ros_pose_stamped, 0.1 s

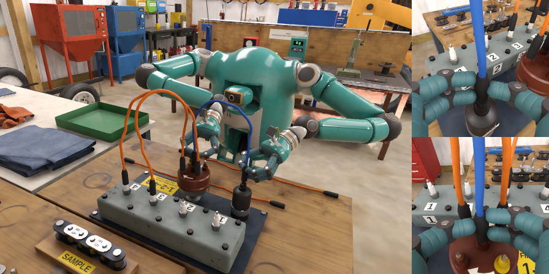R 547 9 170, 90 9 -42, 10 -100 -1, 10, tips 0 -13 130, 12 13 130, -12 14 131. L 547 168 166, 75 -51 -42, -57 -82 -3, 10, tips 0 15 130, 12 -11 130, -12 -12 132. Base. Camera 1149 331 576, -81 -38 -44, -45 89 4
right_pose: {position: {x: 0.5469, y: 0.0094, z: 0.1699}, orientation: {x: -0.840, y: -0.039, z: -0.540, w: 0.031}}
right_gripper: {position: 0.0095}
right_thumb: {thumb_x: 0.0000, thumb_y: -0.0132, thumb_z: 0.1295}
right_index: {index_x: 0.0115, index_y: 0.0125, index_z: 0.1301}
right_middle: {middle_x: -0.0115, middle_y: 0.0144, middle_z: 0.1314}
left_pose: {position: {x: 0.5473, y: 0.1683, z: 0.1661}, orientation: {x: 0.801, y: -0.263, z: 0.517, w: 0.148}}
left_gripper: {position: 0.0098}
left_thumb: {thumb_x: 0.0000, thumb_y: 0.0154, thumb_z: 0.1303}
left_index: {index_x: 0.0115, index_y: -0.0114, index_z: 0.1301}
left_middle: {middle_x: -0.0115, middle_y: -0.0117, middle_z: 0.1318}
base: {forward: 0.0000, left: 0.0000, turn_left: 0.000}

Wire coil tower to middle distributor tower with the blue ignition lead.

right_pose: {position: {x: 0.5469, y: 0.0093, z: 0.1658}, orientation: {x: -0.841, y: -0.039, z: -0.540, w: 0.030}}
right_gripper: {position: 0.0000}
right_thumb: {thumb_x: 0.0000, thumb_y: 0.0019, thumb_z: 0.1195}
right_index: {index_x: 0.0115, index_y: 0.0005, index_z: 0.1231}
right_middle: {middle_x: -0.0115, middle_y: -0.0005, middle_z: 0.1232}
left_pose: {position: {x: 0.5473, y: 0.1683, z: 0.1621}, orientation: {x: 0.801, y: -0.263, z: 0.517, w: 0.148}}
left_gripper: {position: 0.0000}
left_thumb: {thumb_x: 0.0000, thumb_y: -0.0017, thumb_z: 0.1183}
left_index: {index_x: 0.0115, index_y: 0.0007, index_z: 0.1232}
left_middle: {middle_x: -0.0115, middle_y: 0.0042, middle_z: 0.1228}
base: {forward: -0.0001, left: 0.0000, turn_left: 0.000}
